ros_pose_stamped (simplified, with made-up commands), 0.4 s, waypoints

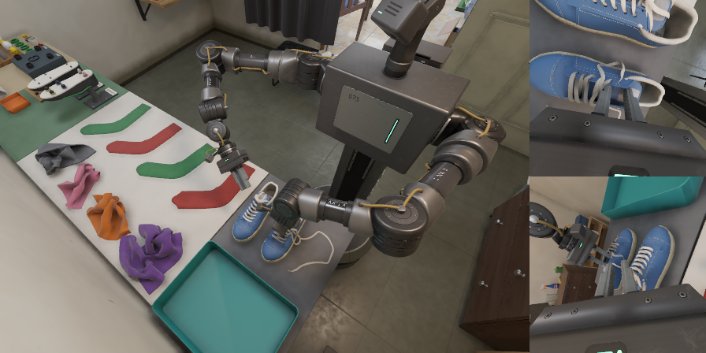R 481 -228 189, 29 80 -53, 50 -59 -63, 14. L 459 -58 98, -27 -17 -95, -95 -9 29, 22. Base. Camera 767 147 920, -41 -39 -83, -65 76 -4
right_pose: {position: {x: 0.4814, y: -0.2283, z: 0.1892}, orientation: {x: -0.857, y: -0.170, z: -0.251, w: 0.417}}
right_gripper: {position: 0.0140}
left_pose: {position: {x: 0.4590, y: -0.0581, z: 0.0980}, orientation: {x: 0.738, y: -0.656, z: -0.045, w: 0.153}}
left_gripper: {position: 0.0223}
base: {forward: 0.0000, left: 0.0000, turn_left: 0.000}

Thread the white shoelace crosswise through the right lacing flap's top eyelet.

right_pose: {position: {x: 0.4813, y: -0.2280, z: 0.1892}, orientation: {x: -0.857, y: -0.170, z: -0.251, w: 0.417}}
left_pose: {position: {x: 0.4590, y: -0.0610, z: 0.0974}, orientation: {x: 0.738, y: -0.656, z: -0.045, w: 0.153}}
